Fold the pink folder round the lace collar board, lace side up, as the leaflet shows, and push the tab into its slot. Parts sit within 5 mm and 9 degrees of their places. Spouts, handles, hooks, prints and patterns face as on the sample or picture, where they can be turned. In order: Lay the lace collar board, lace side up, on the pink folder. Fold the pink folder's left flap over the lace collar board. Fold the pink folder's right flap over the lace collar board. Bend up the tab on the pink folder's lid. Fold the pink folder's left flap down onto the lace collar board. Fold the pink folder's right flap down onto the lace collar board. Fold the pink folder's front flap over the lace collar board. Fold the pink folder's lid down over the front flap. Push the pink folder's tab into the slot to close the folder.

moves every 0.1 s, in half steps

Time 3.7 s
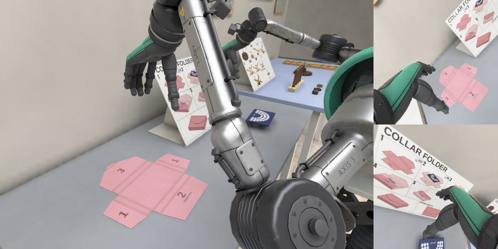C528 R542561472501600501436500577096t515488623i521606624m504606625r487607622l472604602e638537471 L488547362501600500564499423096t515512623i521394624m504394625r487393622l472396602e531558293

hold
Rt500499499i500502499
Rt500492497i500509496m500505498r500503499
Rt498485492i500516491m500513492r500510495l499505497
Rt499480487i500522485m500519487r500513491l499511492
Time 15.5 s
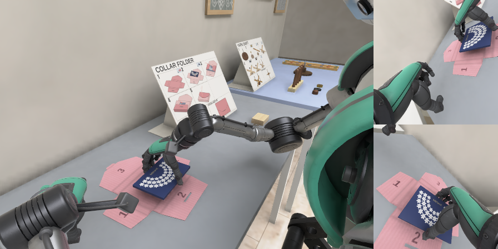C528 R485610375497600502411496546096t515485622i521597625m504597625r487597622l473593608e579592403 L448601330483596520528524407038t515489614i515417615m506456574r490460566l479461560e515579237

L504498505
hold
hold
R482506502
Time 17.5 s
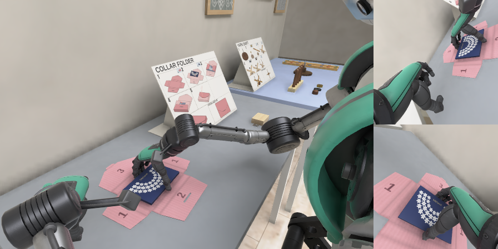C528 R476617378496600502411496546096t515485622i521597625m504597625r487597622l473593608e576591401 L449601330483596520527524407038t515489614i515417615m506456574r490460566l479461560e515579237

hold
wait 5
Rt500502501i500497501m500499500
Rt499500500i500499500m500499500r500500501
Rt500500499i500501500m500501500r500501500l500501500
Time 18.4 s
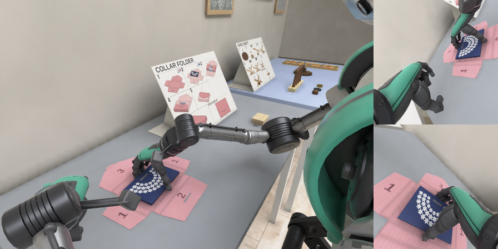C528 R476617378496600502411496546096t515483621i521597626m504597625r487597622l473593608e576591401 L449601330483596520527524407038t515489614i515417615m506456574r490460566l479461560e515579237

Rt500500499i500502500m500502500r500502500l500502499
Rt500499499i500503500m500503500r500503499l500503499
Rt500497499i500503500m500503500r500504500
Rt500493497i500512496m500513497r500513497l499510495
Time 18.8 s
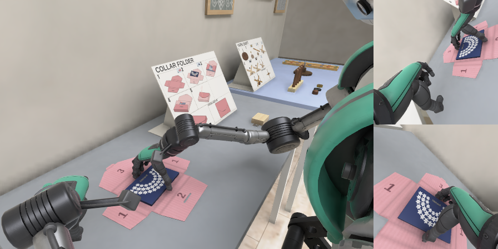C528 R476617378496600502411496546096t515481620i521601625m504601625r487602622l473595607e576591401 L449601330483596520527524407038t515489614i515417615m506456574r490460566l479461560e515579237

Rt499492495i500514494m500515495r500515495l500515491
Rt497496496
Rt500500499
Rt503503502l499506496
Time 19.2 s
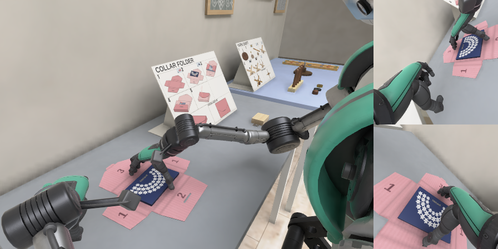C528 R476617378496600502411496546096t514476616i521614620m504615621r487615617l473606601e576591401 L449601330483596520527524407038t515489614i515417615m506456574r490460566l479461560e515579237

Rt500504502i500501499
R502494499t500502501
R502488499t501501500l499504497
R501474502t501500500
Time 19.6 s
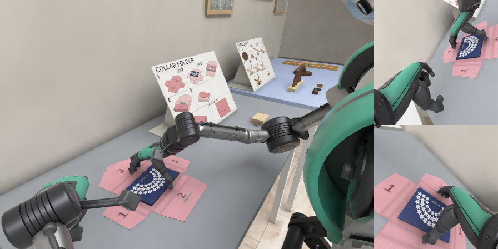C528 R477616378496600502411496546096t515479618i521615619m504615620r487615617l472610598e576591401 L449601330483596520527524407038t515489614i515417615m506456574r490460566l479461560e515579237

R500460500
R513456512503494501500
R537462538506482506500
R555470559508474510500e566506570
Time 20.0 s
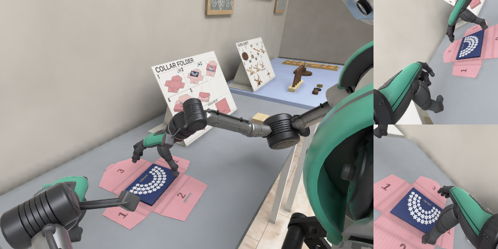C528 R481607383493600505408491538096t515479618i521615619m504615620r487615617l472611598e578590405 L449601330483596520527524407038t515489614i515417615m506456574r490460566l479461560e515579237

R561472563508472510500e578502574
R547478549507480508500e561498552
R523490522503490503500
hold
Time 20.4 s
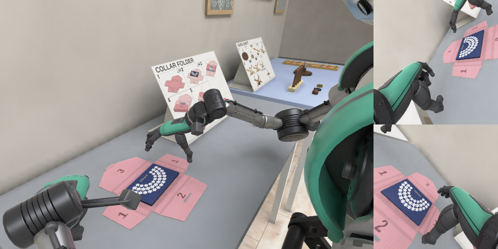C528 R489604391487599507404486526096t515479618i521615619m504615620r487615617l472611598e591591416 L449601330482596520527524407038t515489614i515417615m506456574r490460566l479461560e515579237

hold
R500498500
hold
hold
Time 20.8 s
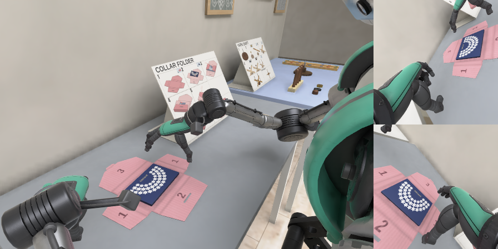C528 R489604391488599507404486526096t515479618i521615619m504615620r487615617l472611598e591590416 L449601330483596520527524407038t515489614i515417615m506456574r490460566l479461560e515579237

R500500500
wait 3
Rt500500501i499499501m500493501r500499500
Rt500503503i497496503m500467499r500478503l500496503
Rt500507504i495493504m501438478r501441490l502465509
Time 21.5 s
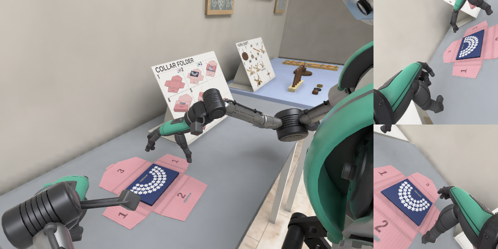C528 R489604391488599507404486526096t515480620i519613621m503593621r487602619l472608600e591590416 L449601330483596520527524407038t515489614i515417615m506456574r490460566l479461560e515579237

Rt500508504i495492504m502441462r502432465l506434491
Rm503465460r503452450l506436463
Rm502489476r501482461l504465457
Rr501496482l501493471
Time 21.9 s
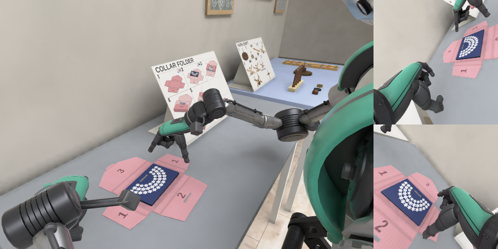C528 R489604391488599507404486526073t515487623i515606624m506545579r489541570l478538567e591590416 L449601330483596520527524407038t515489614i515417615m506456574r490460566l479461560e515579237

Rm500499495r500499495l501500491
R500500500t500503501i500497501r501500497l501500495 L501500502
R502504499499498498500t500508502i500492502 L500502506
R506508498499494496500t500511501i500489501r500500499 L500506513500498500500
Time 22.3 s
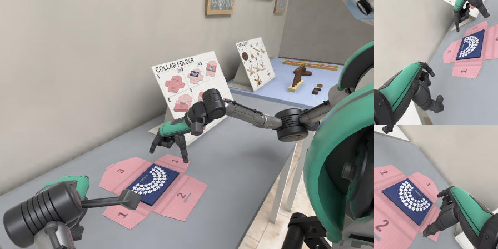C528 R489604391488599507404487525065t515492624i515600625m506544575r490540566l479539560e591590416 L449601331482596520528524407038t515489614i515417615m506456574r490460566l479461560e515580237

R509512497497490492500t500511500i500487500 L500514523500496500500
R511518494495488487500t500509499i500488494 L502520535500494500500
R512524493494484483500t500509494i500490491 L502524546500492500500
R516526492494482483500t500507493i500495492 L500528553500492500500
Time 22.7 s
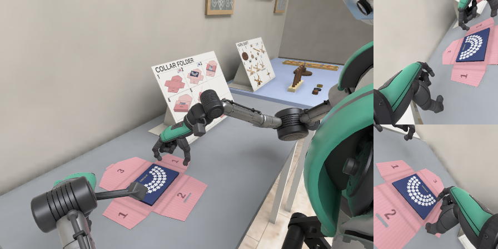C528 R492609390498600503401497515043t515506622i515584618m506544575r490540566l479539560e591590417 L449606339482597518532524408038t515489614i515417615m506456574r490460566l479461560e513582242

R514528493495482485500i500498494 L501530555502492499500
R512528493495484487500t500503493 L501532551502492499500
R509524495497490491500t500504498i500497499m500500499r500500499 L502530542501494502500
R508522497498494494500t498502497i499500500r500501500 L503528533501494502500
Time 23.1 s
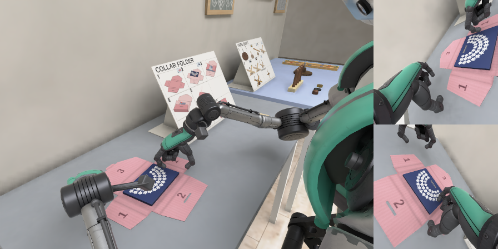C528 R495615388506600500400506505037t515511615i515582615m506544574r490540566l479539560e592590417 L449613349481597518537524410038t515489614i515417615m506456574r490460566l479461560e512588250

R504516499t500501499r500501500 L504524522
R502510499i500501500 L502518512
R500508500 L499512504
R500508500r500499500 L501508502
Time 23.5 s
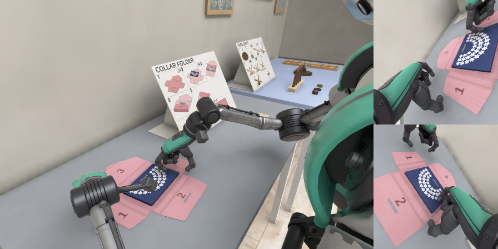C528 R495617388507600500400507504037t515511614i515583615m506544574r490541566l479539560e593591417 L449617352481596518538524411038t515489614i515417615m506456574r490460566l479461560e513590253

R500506500
R500506500
Ri500501500
R502504499
hold
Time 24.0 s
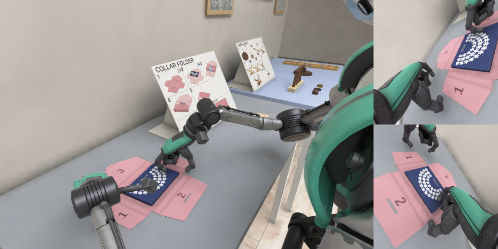C528 R495617388506600500400506504037t515511614i515582614m506544574r490540566l479539560e593591417 L450617352481596518538524411038t515489614i515417615m506456574r490460566l479461560e513590253

hold
hold
R500506500i500502501 L503510501
R500510500 L505520502
L505518502
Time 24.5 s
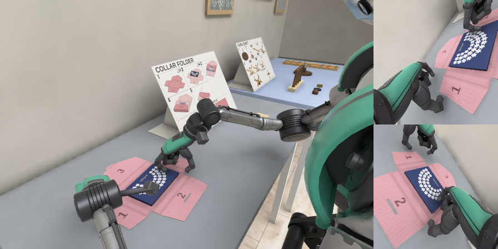C528 R495618388505600500400505504037t515511614i515582614m506544574r490540566l479539560e593591417 L450619352481596518538524411038t515489614i515417615m506456574r490460566l479461560e513591253

L501510504
L502504506
L503504509
Ri500503502 L503504509t501500500
